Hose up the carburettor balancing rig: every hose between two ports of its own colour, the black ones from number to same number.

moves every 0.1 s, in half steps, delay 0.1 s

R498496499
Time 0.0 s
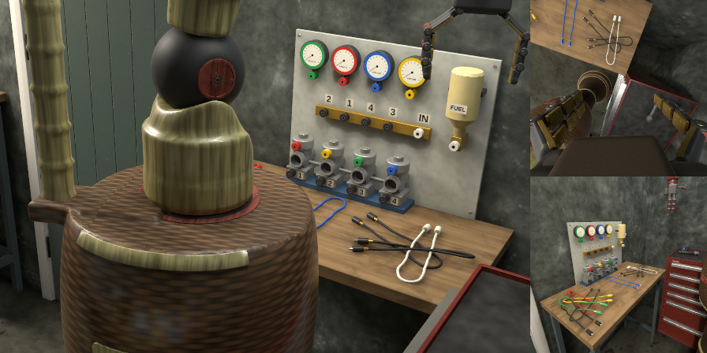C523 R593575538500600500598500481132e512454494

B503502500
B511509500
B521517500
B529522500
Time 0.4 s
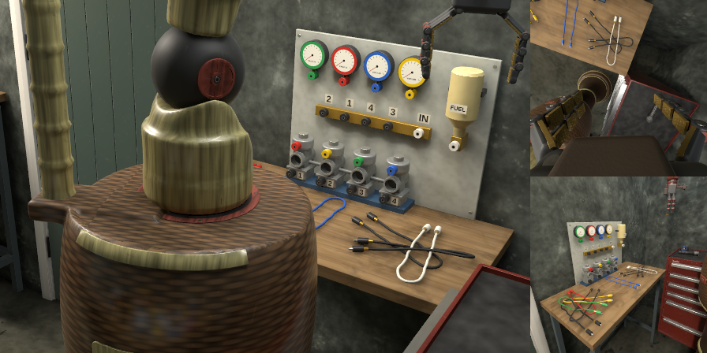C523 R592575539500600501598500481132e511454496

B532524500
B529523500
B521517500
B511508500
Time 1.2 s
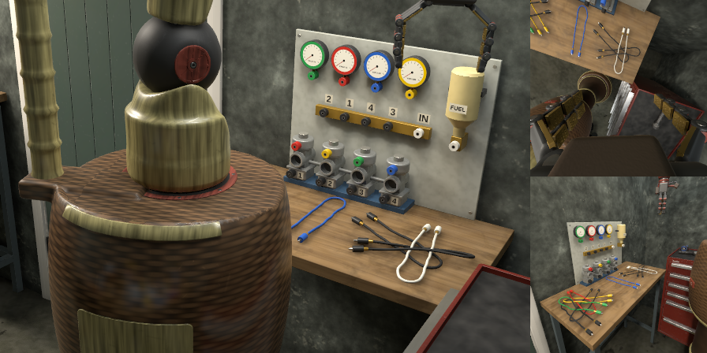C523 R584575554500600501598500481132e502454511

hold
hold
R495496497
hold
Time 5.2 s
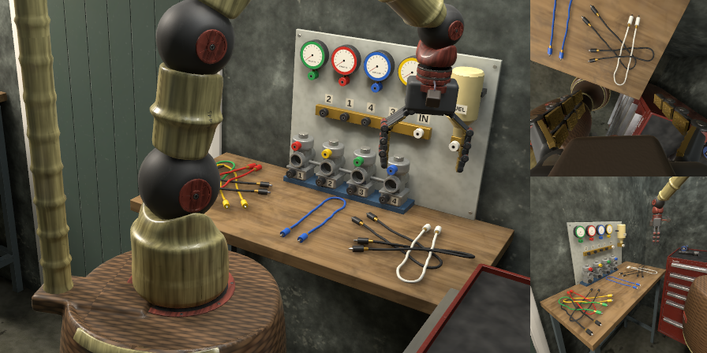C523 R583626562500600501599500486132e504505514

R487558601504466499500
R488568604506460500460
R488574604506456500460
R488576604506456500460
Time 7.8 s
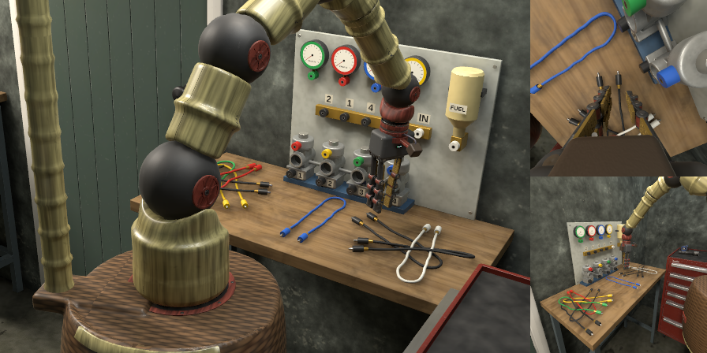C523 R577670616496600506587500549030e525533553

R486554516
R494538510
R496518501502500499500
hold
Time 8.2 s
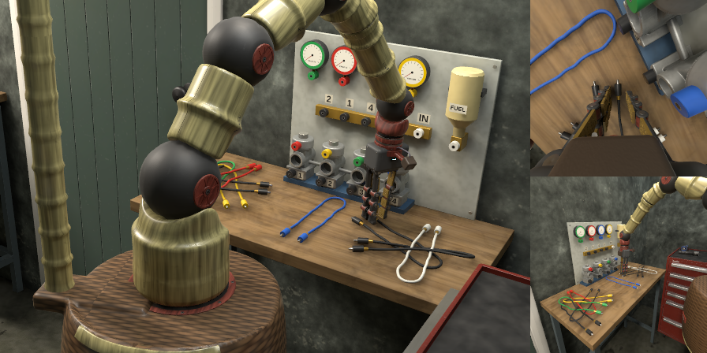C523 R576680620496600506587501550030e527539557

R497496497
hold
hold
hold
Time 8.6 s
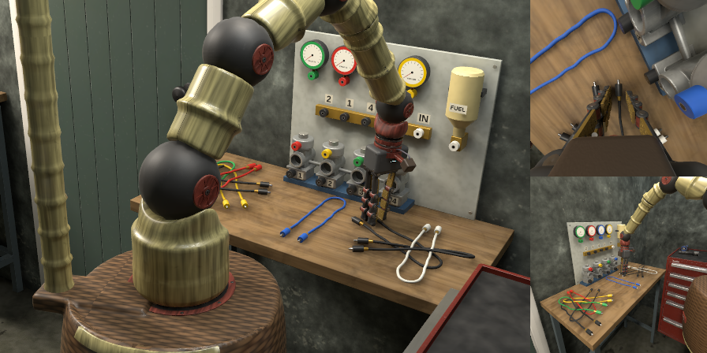C523 R575680620496600506587500550030e527539557

hold
R498500499
R498506499
R498510499
R498496499
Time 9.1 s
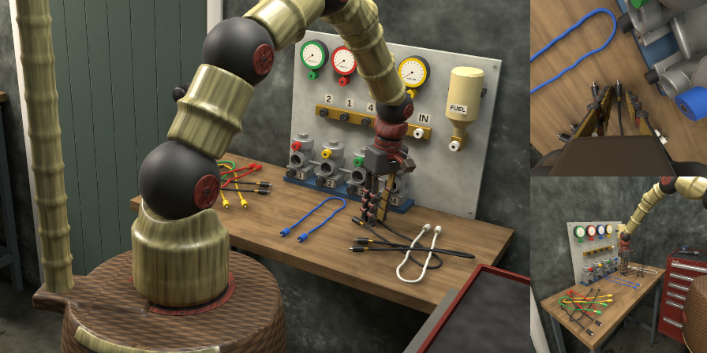C523 R576681620496600506587500550030e527540558

hold
hold
hold
hold
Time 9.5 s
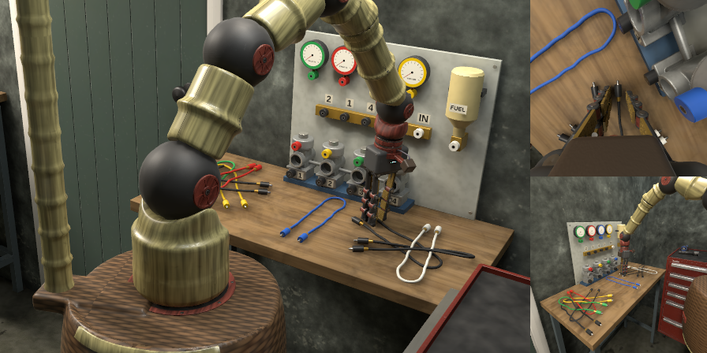C523 R576681620496600506587500550030e527540558

hold
hold
R497498497502500499470
hold
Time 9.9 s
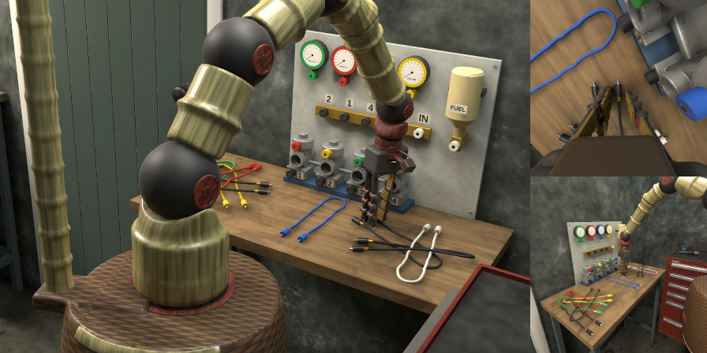C523 R576681620496600506587500550030e527540558

hold
hold
hold
hold
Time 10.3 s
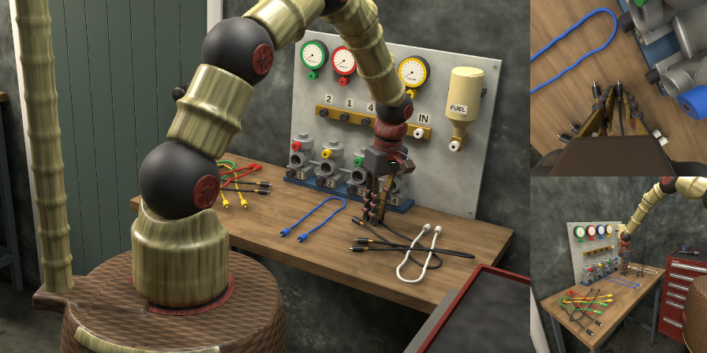C523 R575681620496600507587500550015e527539557

hold
hold
hold
hold
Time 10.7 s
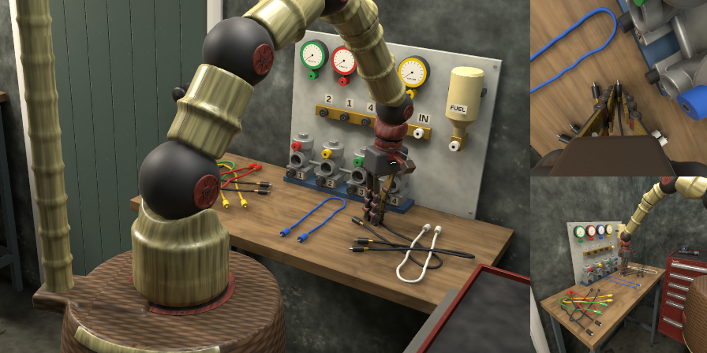C523 R575681620496600507587500550013e527539557

hold
hold
R495472497
R489448497500502500500
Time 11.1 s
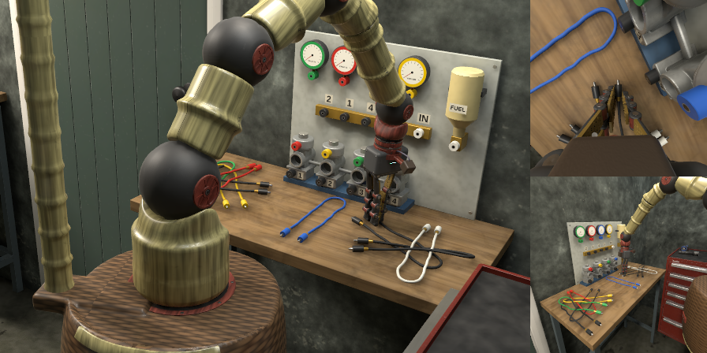C523 R575681620496600507587500550013e527539557

R466440503499514498500
R439456505498530499500
R430476510498552499500
R437488512498572499500
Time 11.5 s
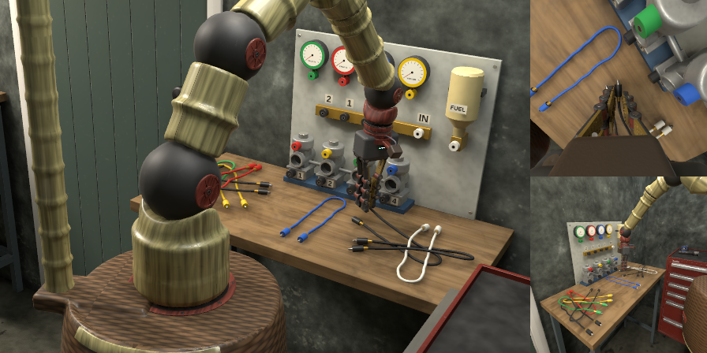C523 R568671620498600507593499537013e521533555

R445498510496584501500
R450502513496586501500
R451504517496584501500
R453506525496580501500
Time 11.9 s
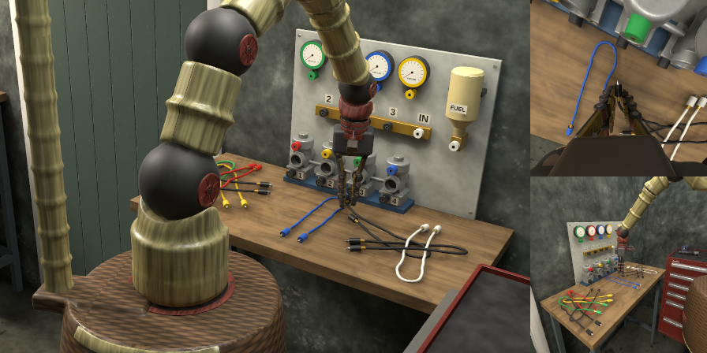C523 R557672623502600504598499482013e514530556

R470512537499560502500
R493516543499536502500
R510512539501516502500
R515502527
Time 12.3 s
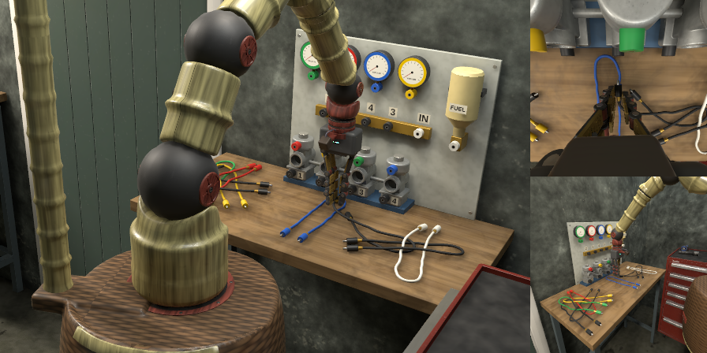C523 R552674630502600502586500449013e511533562

R510494516
R506494509
R502496506
R501498504499500498500
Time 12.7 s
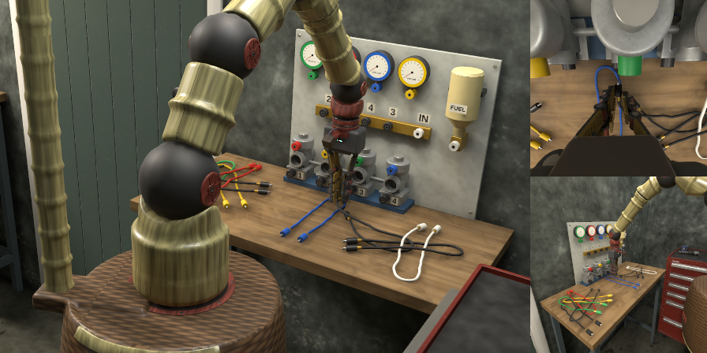C523 R555675634501600503585500447013e513536564

hold
hold
hold
hold
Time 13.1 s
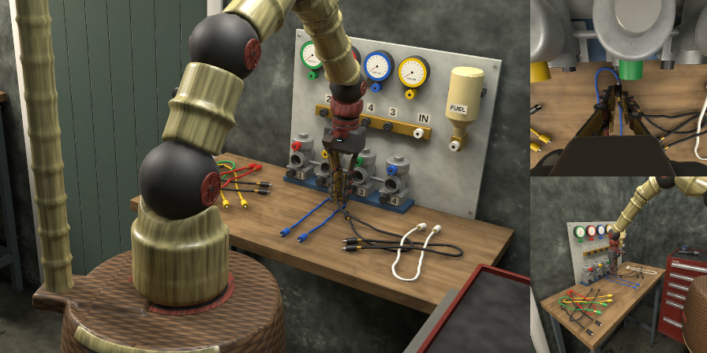C523 R555675635502600502585500447013e513536565

R504494509503502497500
R511492520505504497500
R514492521505502497500
R510494516
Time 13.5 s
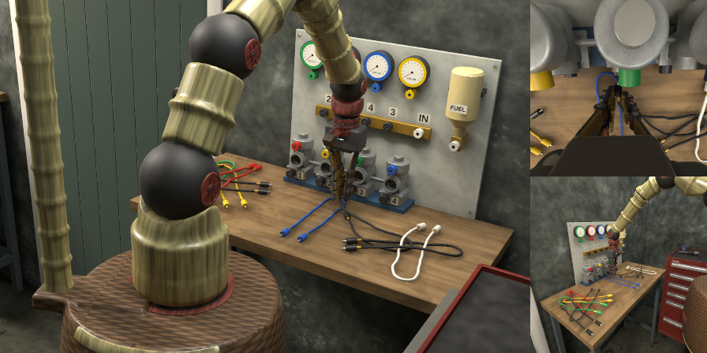C523 R557674638503600504584499446013e513537565

R510492516503500497500
R511488518505500497500
R512488522507500496500
R517484527
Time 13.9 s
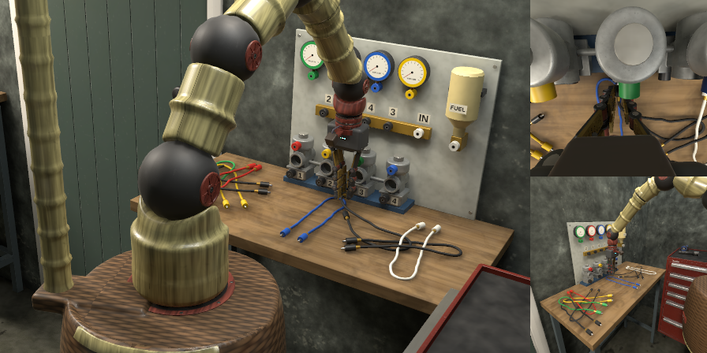C523 R558675640504600505584499446013e514538566

R518484528509500494500
R518482530
R515482525
hold
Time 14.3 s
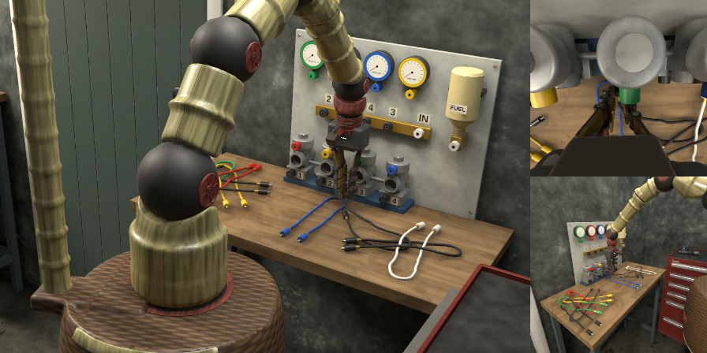C523 R559675641504600505584499446013e514540567

hold
R508486514506502498500
R503492503502502499500
R497494497500500500500
R496496493498500501500
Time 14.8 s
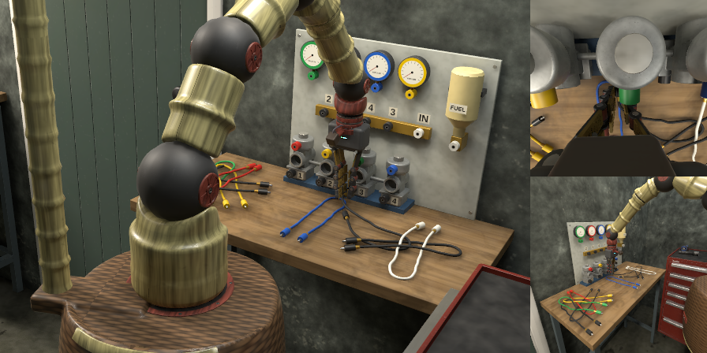C523 R559675641504600505584499446013e515540568

R494496491
hold
hold
R497494495500500500500
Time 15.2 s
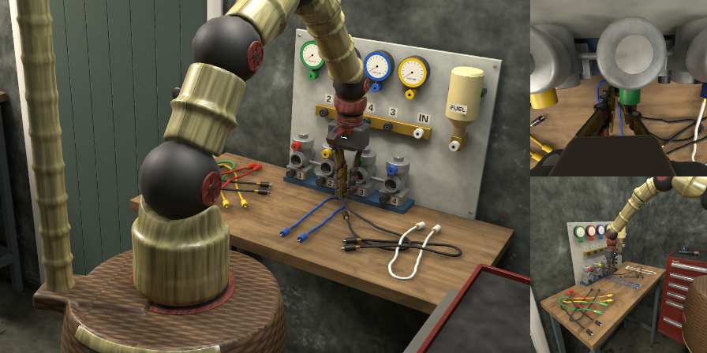C523 R559675641504600504584499446013e514539567

hold
hold
hold
R497494495500500500513
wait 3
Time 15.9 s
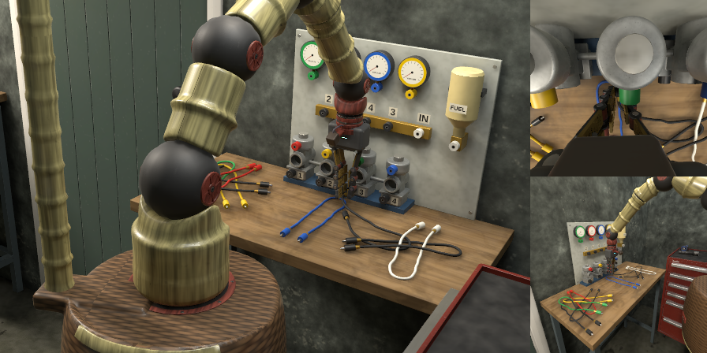C523 R559675641504600505584499446013e514539567

hold
hold
hold
hold
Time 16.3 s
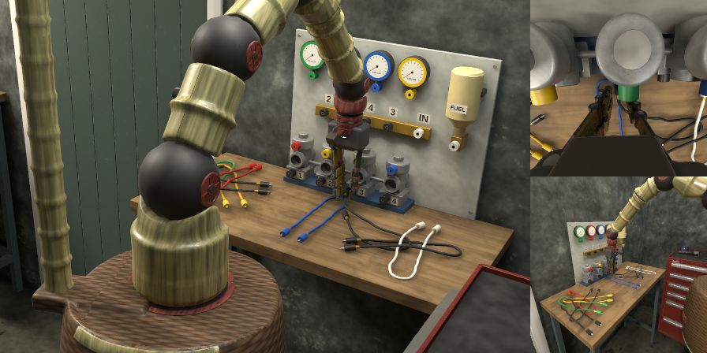C523 R559674640504600504584499446026e514538567

R496488493
R491466473
R488450454501486502500
R494450436501456502500
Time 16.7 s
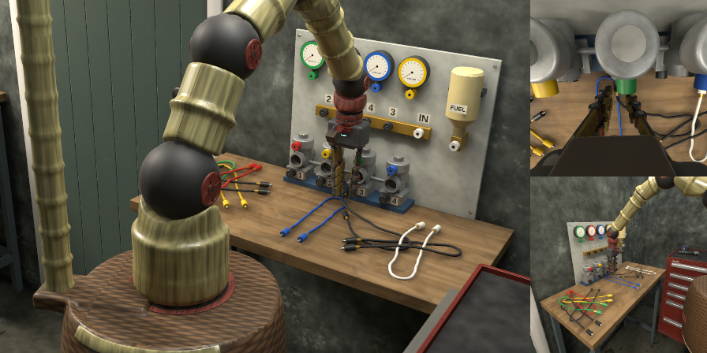C523 R558671638504600504585499447026e513536565

R502466429501428502494
R508482434500416500500
R509490440498412501500
R509492446500412500500
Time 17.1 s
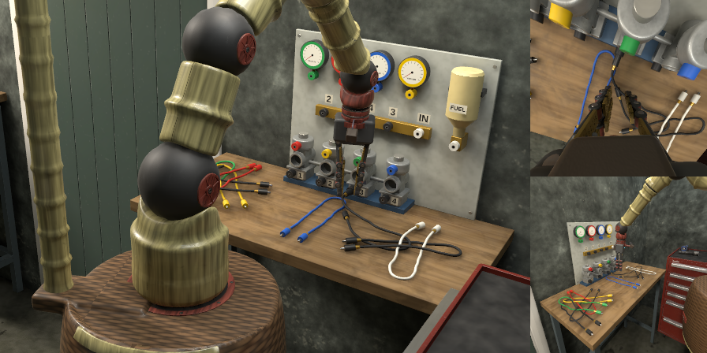C523 R559665624501600506600500492026e512528555

R507492449500412500500
R505492449501412502500
R506492451500412500500
R508492450500412500500
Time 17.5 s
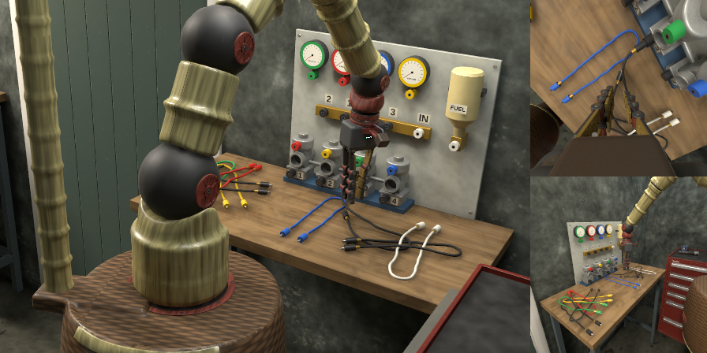C523 R561664614497600506586500551020e514525549

R508492450500412500500
R507490449501412502500
R509492446501412502500
R507496438499412502500
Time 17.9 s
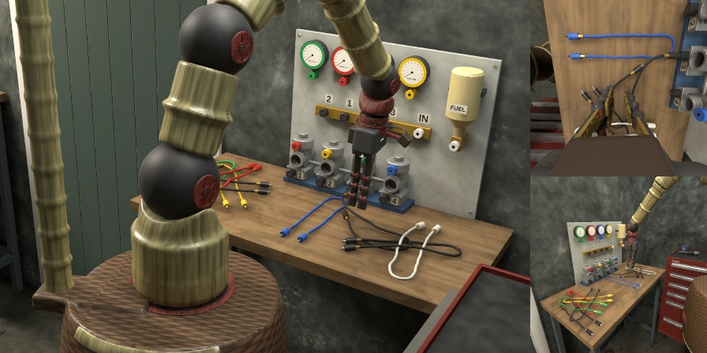C523 R563663604494600503542499591020e515523545

R507504438498420501500
R505516449500438500500
R501526463500460500500
R493528479
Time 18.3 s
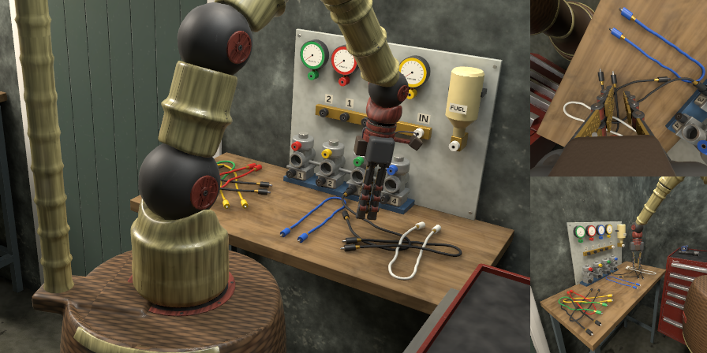C523 R564666593492600500493500600020e516523541

R490522492
R489512499
R494504500
hold
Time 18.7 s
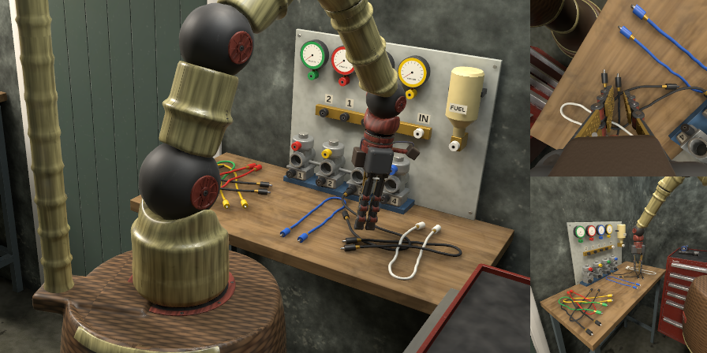C523 R563670592492600499489500599020e518524542

R498496499500498500500
hold
hold
R487522497500500494500
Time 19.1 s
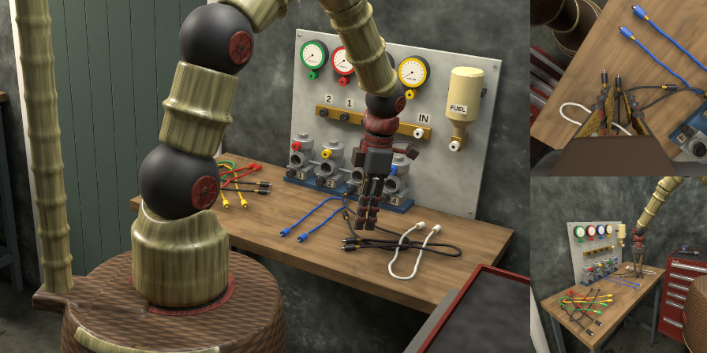C523 R563670592492600499488500599020e518524542

R478546495502498491500
R478556495502498493500
R491540496
R502520499
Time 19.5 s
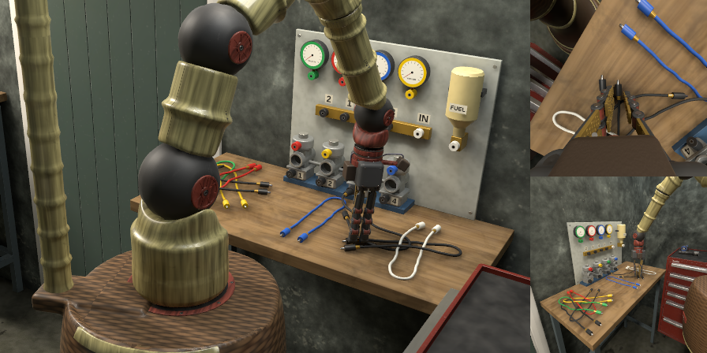C523 R560679592496600499487500599020e518527544

R506506498
hold
R499496498499500498500
hold
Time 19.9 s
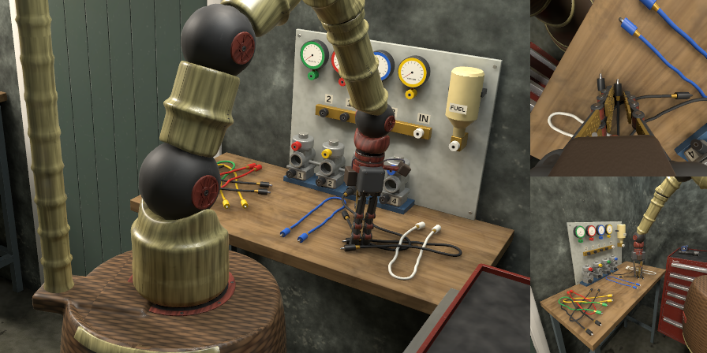C523 R561681592496600500487500599020e519529545

R498496499500500500480
hold
hold
hold
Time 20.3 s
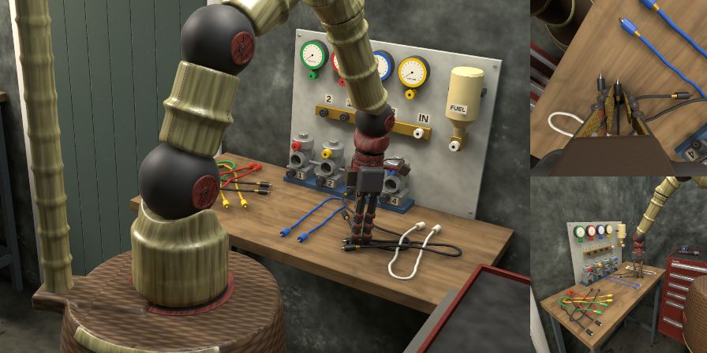C523 R561681592497600500487500599020e519529545

hold
hold
hold
hold
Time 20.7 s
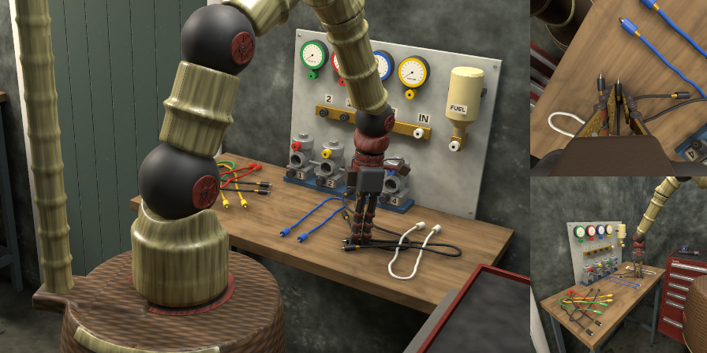C523 R561681592497600500487500599014e519529545

hold
hold
hold
hold
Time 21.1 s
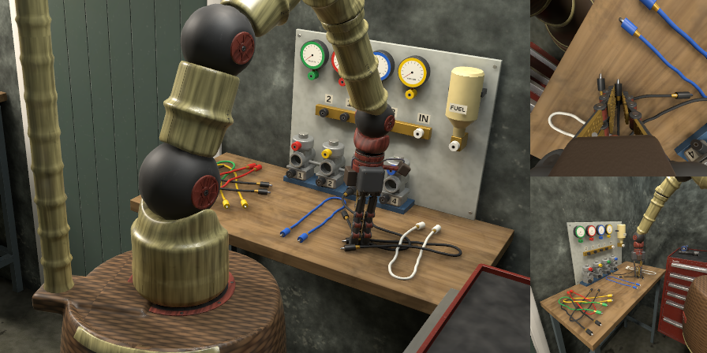C523 R561681592497600500487500599013e519529545

hold
hold
R500476500
R501454504500504500500
R506446515500528500500
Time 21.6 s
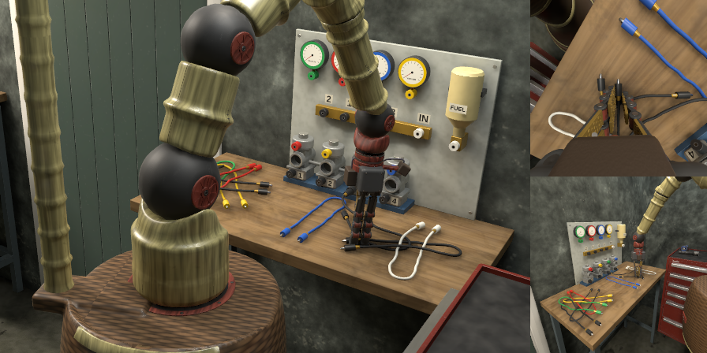C523 R561680592496600500487500599012e519528545

R508458525500554500500
R510474530500572500500
R508484529500578500500
R507490527501578502500
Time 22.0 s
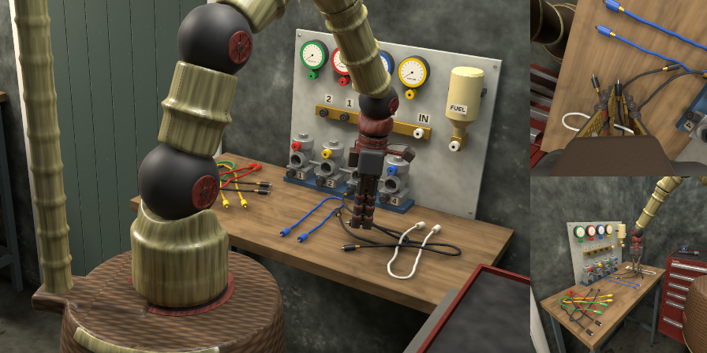C523 R563672596496600501518500598012e517525544

R507492525501578502500
R507496525501578502500
R507496525502580499500
R506498523502580499500
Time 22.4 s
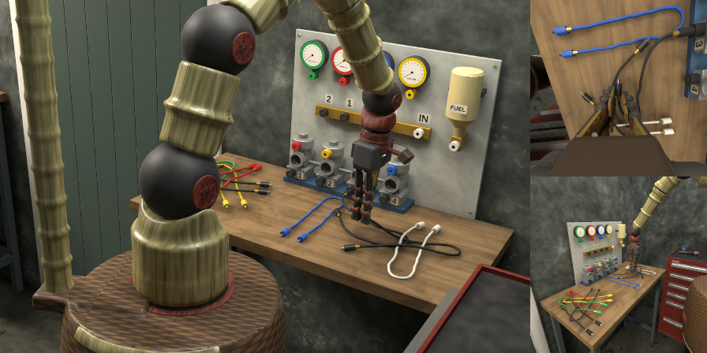C523 R565671602496600503567501575012e518527546

R506498521502580499500
R506498523502578499500
R508500525502578499500
R508502525502578499500
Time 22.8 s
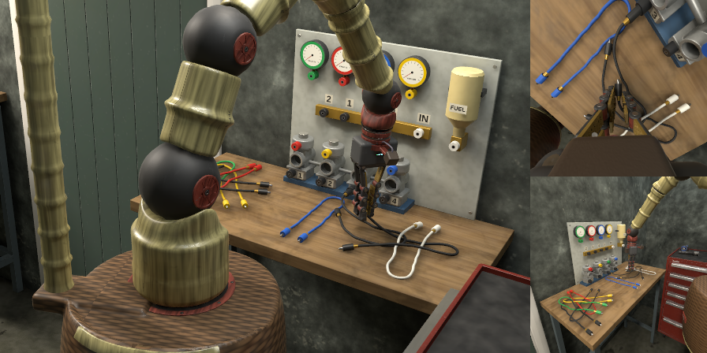C523 R567671607498600506596500529012e518528547

R508502525502580499500
R509502529502580499500
R512504532501576498500
R516510537501558498500
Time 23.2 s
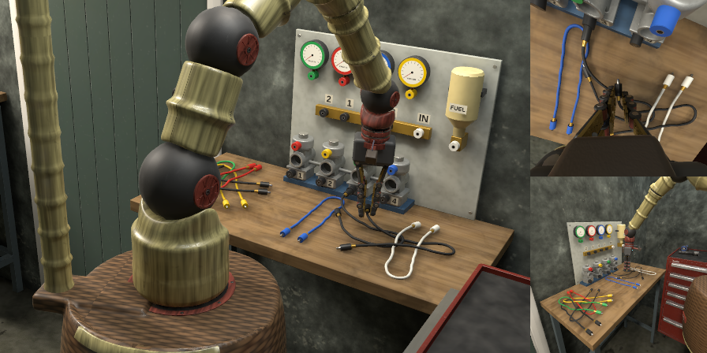C523 R569672612501600507598500481012e519530550

R521512540501536498500
R519508534502516499500
R517500527502506499500
R510494516
